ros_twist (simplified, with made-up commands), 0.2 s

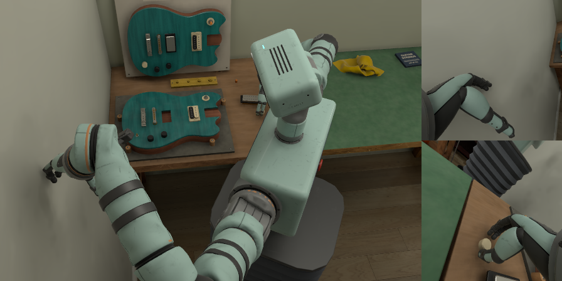R 175 -534 8, 0 0 -100, 0 100 0, 33, tips 13 16 104, 17 62 105, 4 62 105. L 346 342 544, 0 0 -100, -100 0 0, 81, tips 13 10 103, 18 -89 104, 4 -90 105. Base. Camera -67 665 1223, 24 -60 -76, -92 -39 2

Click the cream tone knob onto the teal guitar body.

right_twist: {linear: {x: 0.000, y: -0.003, z: -0.015}, angular: {x: 0.00, y: 0.00, z: 0.00}}
right_gripper: {position: 0.034}
right_thumb: {thumb_x: 0.000, thumb_y: 0.000, thumb_z: 0.000}
right_index: {index_x: 0.000, index_y: 0.000, index_z: 0.000}
right_middle: {middle_x: 0.000, middle_y: 0.000, middle_z: 0.000}
left_twist: {linear: {x: 0.000, y: 0.000, z: 0.000}, angular: {x: 0.00, y: 0.00, z: 0.00}}
left_gripper: {position: 0.081}
left_thumb: {thumb_x: 0.000, thumb_y: 0.000, thumb_z: 0.000}
left_index: {index_x: 0.000, index_y: 0.000, index_z: 0.000}
left_middle: {middle_x: 0.000, middle_y: 0.000, middle_z: 0.000}
cmd_vel: {linear: {x: 0.000, y: 0.000}, angular: {z: 0.00}}
